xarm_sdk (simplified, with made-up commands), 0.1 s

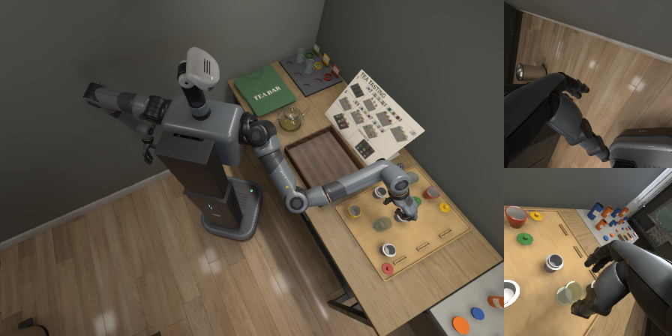R -50 -810 1040, -2 1 -100, -41 -91 -1, 69, tips 17 4 124, 27 89 125, 6 90 125, -13 41 66. L 97 473 683, -15 -50 -85, 44 -80 40, 96, tips 17 13 122, 29 -106 123, 6 -107 125, -18 -107 121. Base. Camera -420 -333 2000, 39 13 -91, 24 -97 -4
right.set_servo_cartesian([-50.3, -809.8, 1039.8, -179.7, 1.4, -24.2])
right.set_gripper_position(611)
right.move_thumb(16.6, 4.0, 123.7)
right.move_index(27.4, 89.3, 124.8)
right.move_middle(5.6, 89.8, 125.0)
right.move_ring(-13.1, 40.5, 66.4)
left.set_servo_cartesian([96.5, 473.3, 682.5, 155.1, 20.1, 19.9])
left.set_gripper_position(850)
left.move_thumb(16.9, 12.6, 122.0)
left.move_index(29.1, -106.0, 123.5)
left.move_middle(5.6, -106.9, 124.6)
left.move_ring(-18.0, -107.0, 121.0)
base.move(0.0, 0.0, 0.0)

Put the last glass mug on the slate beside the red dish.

right.set_servo_cartesian([-74.3, -815.0, 997.1, -180.1, 1.0, -26.6])
right.set_gripper_position(613)
right.move_thumb(16.5, 3.5, 123.7)
right.move_index(27.5, 89.5, 124.8)
right.move_middle(5.6, 90.0, 125.0)
right.move_ring(-13.4, 40.7, 65.9)
left.set_servo_cartesian([96.4, 473.0, 682.5, 155.1, 20.2, 19.9])
base.move(-0.1, 0.0, 0.0)
